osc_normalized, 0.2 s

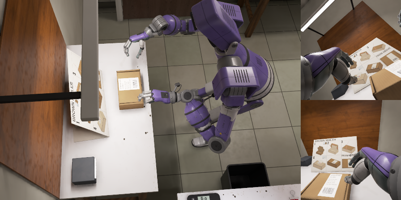R 531 -123 182, 29 64 -71, 96 -15 25, 39, tips 15 20 125, 21 74 125, 4 74 126, -13 74 122. L 493 137 151, 82 3 -58, -58 -1 -82, 40, tips 15 -19 125, 24 -74 125, 7 -74 125, -10 -40 66. Base. Camera 554 836 1614, -6 -43 -90, -100 8 3

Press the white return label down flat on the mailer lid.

done
